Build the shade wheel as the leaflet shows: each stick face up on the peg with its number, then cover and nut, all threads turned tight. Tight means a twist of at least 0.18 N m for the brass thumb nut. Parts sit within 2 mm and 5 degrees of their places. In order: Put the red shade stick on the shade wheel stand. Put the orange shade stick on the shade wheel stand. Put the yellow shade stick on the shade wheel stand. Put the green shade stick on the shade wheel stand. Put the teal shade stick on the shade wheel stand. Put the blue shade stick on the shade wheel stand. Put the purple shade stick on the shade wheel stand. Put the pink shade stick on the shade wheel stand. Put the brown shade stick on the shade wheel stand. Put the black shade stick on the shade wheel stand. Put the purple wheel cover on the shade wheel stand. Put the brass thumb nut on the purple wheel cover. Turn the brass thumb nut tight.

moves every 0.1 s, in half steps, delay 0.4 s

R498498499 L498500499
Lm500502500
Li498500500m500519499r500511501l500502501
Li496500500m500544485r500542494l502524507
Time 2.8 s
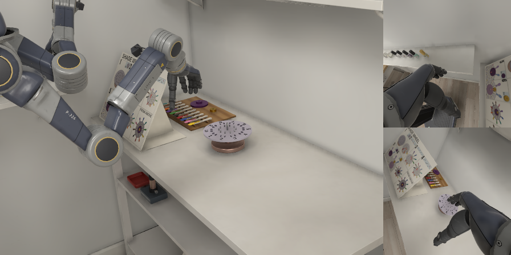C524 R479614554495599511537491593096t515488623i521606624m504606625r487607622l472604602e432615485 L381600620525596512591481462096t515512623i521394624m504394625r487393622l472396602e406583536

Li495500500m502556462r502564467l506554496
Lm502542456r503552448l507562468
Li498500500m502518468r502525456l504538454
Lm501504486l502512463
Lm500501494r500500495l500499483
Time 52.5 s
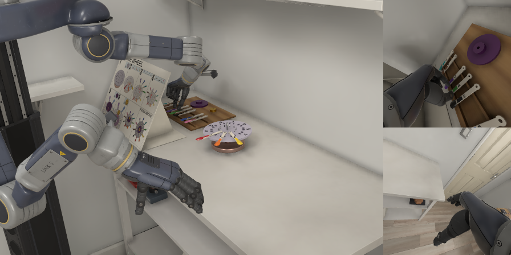C524 R476625431508599510600491504096t515488623i521606624m504606625r487607622l472604602e393627446 L469666675471594482551500414006t515468624i516438626m506456574r490460566l479461560e487587589

L498514499
L498506499
hold
L497500500
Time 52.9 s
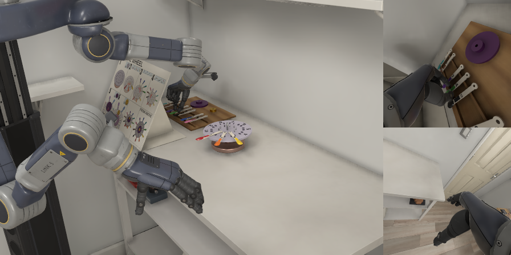C524 R476625431508599510600491504096t515488623i521606624m504606625r487607622l472604602e393627446 L469669674471594482552500414006t515468624i516438626m506456574r490460566l479461560e486589589

hold
Lt500497500i501506499
Lt500496500i501507499
hold
Lt499496500i500504500
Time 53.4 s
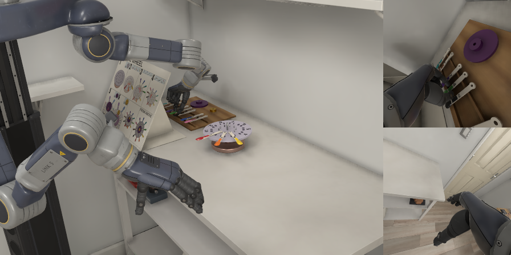C524 R476625431508599510600491504096t515488623i521606624m504606625r487607622l472604602e393627446 L469671674471594482552500414006t515468624i516438626m506456574r490460566l479461560e485590590

Lt500497499i500503499r500499499
Lt501495498i501505498m500500497r500500497l500500497
Lt501495498l501500497
Lt501493498i501507498m500500497r500500497
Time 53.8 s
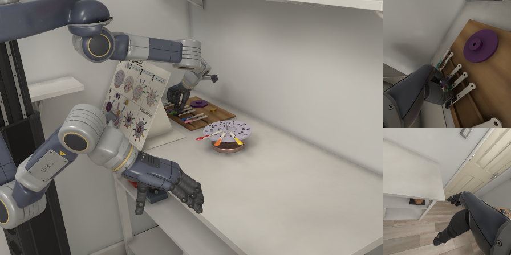C524 R476625431508599510600491504096t515488623i521606624m504606625r487607622l472604602e393627446 L469671675471594482552500414001t515466624i516443625m506456574r490460566l479461560e485590590

Lm500500497r500500497l501499497
Lm500500497
Lm500500497r500500497
Lm500500497r500499498l501501500
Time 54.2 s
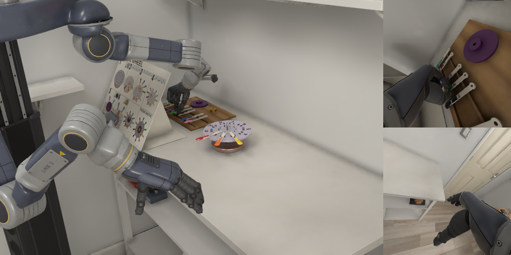C524 R476625431508599510600491504096t515488623i521606624m504606625r487607622l472604602e393627446 L469671675471594482552500414000t515465624i516444625m506456572r490460564l479461558e485590590

hold
Lm500500499
hold
hold
hold
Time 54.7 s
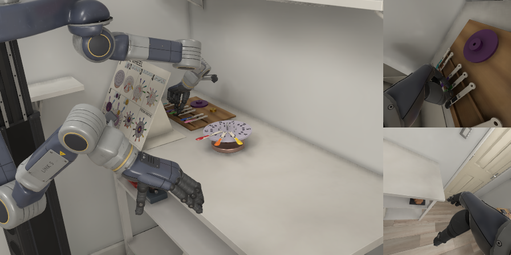C524 R476625431508599510600491504096t515488623i521606624m504606625r487607622l472604602e393627446 L469671675471594482552500414000t515465624i516444625m507456567r490460560l479461555e485590590

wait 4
L500478497500498500500
L502460494500496500500
L510460485498486499500
L515468473497474497500
L523474467495468496500
L525480464495466496500
L525484461495466496500
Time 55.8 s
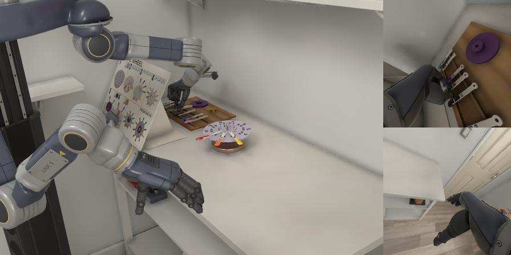C524 R476625431508599510600491504096t515488623i521606624m504606625r487607622l472604602e393627446 L470666673471594481554500416000t515465624i516444625m507456567r490460560l479461555e487586589

L524486460495466496500
L524486460495466496500
L525486458497466495500
L525488455497464495500
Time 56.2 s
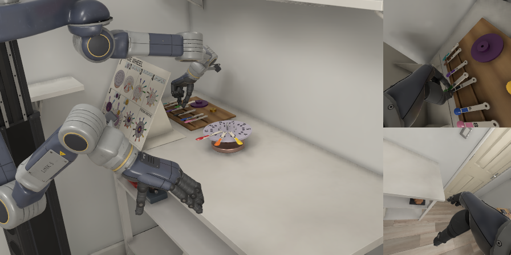C524 R476625431508599510600491504096t515488623i521606624m504606625r487607622l472604602e393627446 L475661667479594474571496429000t515465624i516444625m507456567r490460560l479461555e487584589

L523486454497464495500
L523484451497466495500
L524484447497466495500
L525482443498466496500
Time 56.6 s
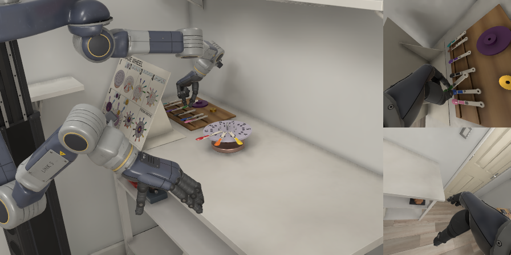C524 R476625431508599510600491504096t515488623i521606624m504606625r487607622l472604602e393627446 L482658657490594467587492451000t515465624i516444625m507456567r490460560l479461555e488581590

L526480438498466496500
L527478434500466497500
L528476430500466497500
L528478424500466497500
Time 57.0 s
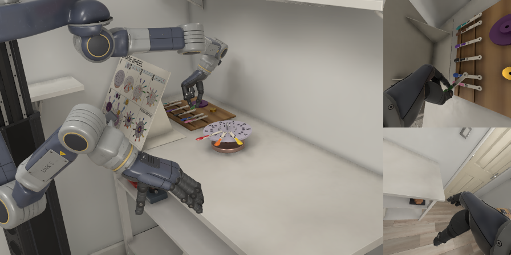C524 R476625431508599510600491504096t515488623i521606624m504606625r487607622l472604602e393627446 L488656646503593465596488476000t515465624i516444625m507456567r490460560l479461555e489577588

L528480421500464497500
L531482421500464497500
L533484421500466500500e505466454
L535486422500466500500e504472456
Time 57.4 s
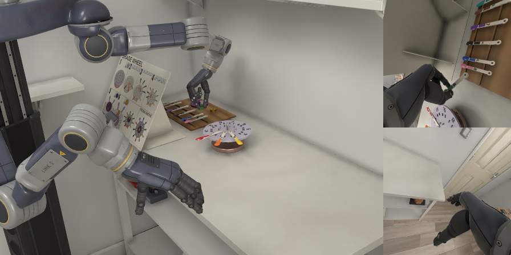C524 R476625431508599510600491504096t515488623i521606624m504606625r487607622l472604602e393627446 L496651632514593467599486502000t515465624i516444625m507456567r490460560l479461555e492571579

L536488423500466500500e502480454
L539492426499466502500e499484457
L544496427497466503500e499486467
L547500432497466503500
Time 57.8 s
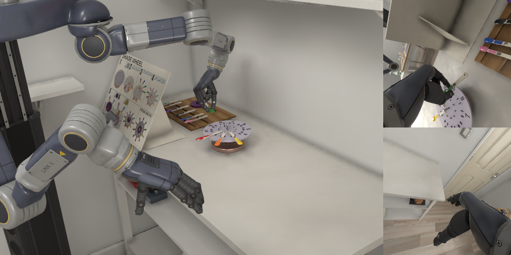C524 R476625431508599510600491504096t515488623i521606624m504606625r487607622l472604602e393627446 L505647612525593474593484532000t515465624i516444625m507456567r490460560l479461555e495562565

L552504436495466503500
L559510443492466506500
L564516452491468508500
L561520468489474509500
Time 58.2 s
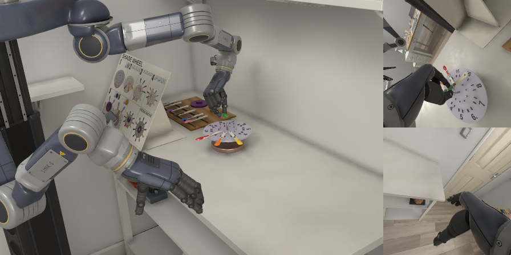C524 R476625431508599510600491504096t515488623i521606624m504606625r487607622l472604602e393627446 L513646597529594480584486553000t515465624i516444625m507456567r490460560l479461555e494560558

L552524482489482509500
L531526492492490503500
L510524498497496500500
L500514500
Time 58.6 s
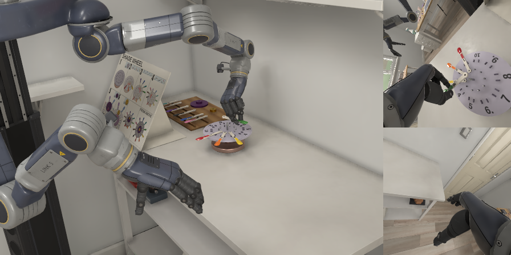C524 R476625431508599510600491504096t515488623i521606624m504606625r487607622l472604602e393627446 L529649584528595483566494575000t515465624i516444625m507456567r490460560l479461555e495563560

hold
L497498500
hold
hold
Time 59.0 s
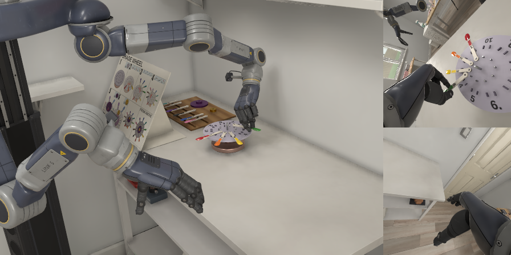C524 R476625431508599510600491505096t515488623i521606624m504606625r487607622l472604602e393627446 L535655582525595481561500579000t515465624i516444625m507456567r490460560l479461555e495569564

L497500500497500497500
L497504500494500495500
L496504499494502495500
L496504499
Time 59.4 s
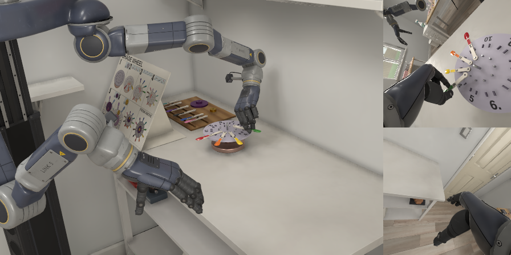C524 R476625431508599510600491504096t515488623i521606624m504606625r487607622l472604602e393627446 L535655582526595481561500579000t515465624i516444625m507456567r490460560l479461555e495569565

L497502500498500499500
L497498500
hold
hold
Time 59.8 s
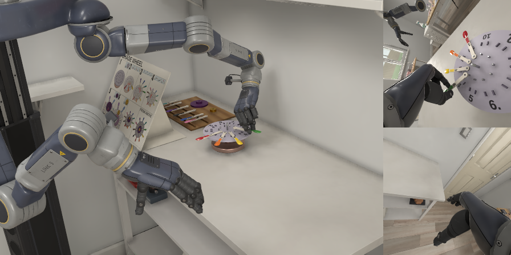C524 R476625431508599510600491504096t515488623i521606624m504606625r487607622l472604602e393627446 L535656582528593477562501579000t515465624i516444625m507456567r490460560l479461555e495570566

hold
L496504499
L496510499
L494508500
L496504502
L496502502
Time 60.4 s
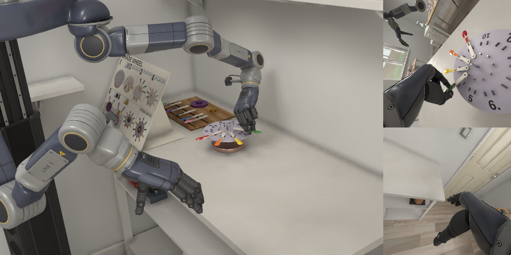C524 R476625431508599510600491504096t515488623i521606624m504606625r487607622l472604602e393627446 L535656582528593477561501579000t515465624i516444625m507456567r490460560l479461555e495570566

L494502500
L494504500497500497500
L497504500495500496500
L497502500
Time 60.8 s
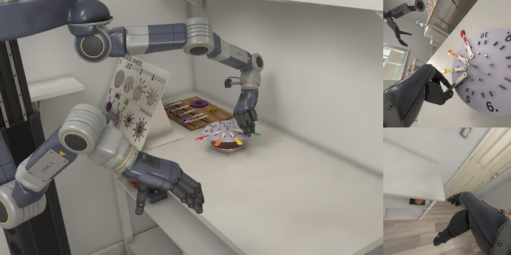C524 R476625431508599510600491504096t515488623i521606624m504606625r487607622l472604602e393627446 L535658582528593477561501579000t515465624i516444625m507456567r490460560l479461555e495572567

hold
hold
Lt501495499i501505499
L497496500t500498500i500502500
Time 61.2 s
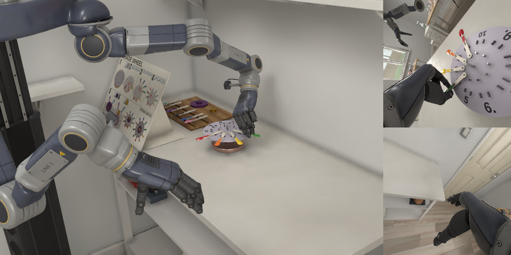C524 R476625431508599510600491504096t515488623i521606624m504606625r487607622l472604602e393627446 L534660582530592475561502579000t515465624i516444625m507456567r490460560l479461555e494572568

L497494500t500501500i500499500
Lt500502500i500498500
L498494499t500503499i500497499
L498494499t500502500
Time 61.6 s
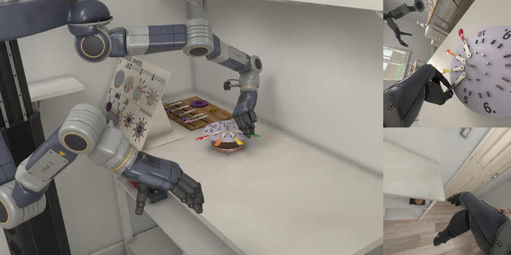C524 R476625431508599510600491504096t515488623i521606624m504606625r487607622l472604602e393627446 L534660582530592475561502579000t515465624i516444626m507456567r490460560l479461555e494572568

L497488500i499497500m500500501r500500501l500500501
L494480498m500501503r500500502l500500502
L487472494503502500500i499498500m500501505r500501503l500500503
L475466489507504501500i500499500m500500505r500501503l500500503
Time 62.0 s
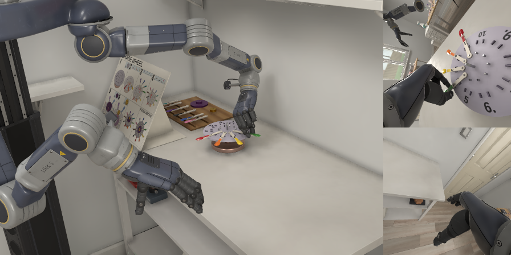C524 R476625431508599510600491504096t515488623i521606624m504606625r487607622l472604602e393627446 L534659582530592475561502579003t515467624i516442625m507456567r490460560l479461555e494572568

L454458480512506505500m500500504r500500502
L435454474518510507500r500500502
L424450475522516508500r500500502l500500501
L418448480522520508500r500500502
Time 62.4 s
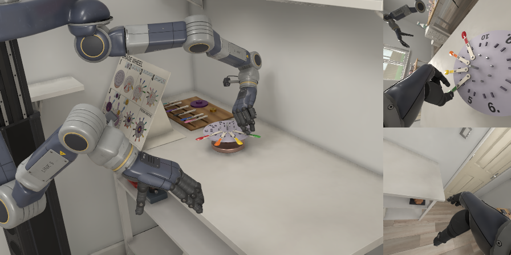C524 R476625431508599510600491505096t515488623i521606624m504606625r487607622l472604602e393627446 L533655582530592476562501579005t515468624i515439625m507457570r490460562l479461557e495569565

L423452495519526508500
L431460513516530509500
L444470531511534509500m500500501
L457478545506536508500
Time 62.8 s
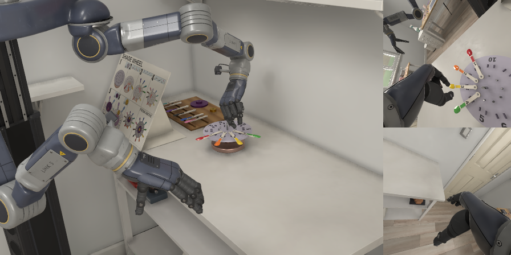C524 R476625431508599510600491504096t515488623i521606624m504606625r487607622l472604602e393627446 L518644577524596487569493572005t515468624i516438625m507457574r490460565l479461559e492555543

L468484556503534505500
L473490566500534506500e509506526
L477494573500536506500e513510537
L482496577500536506500
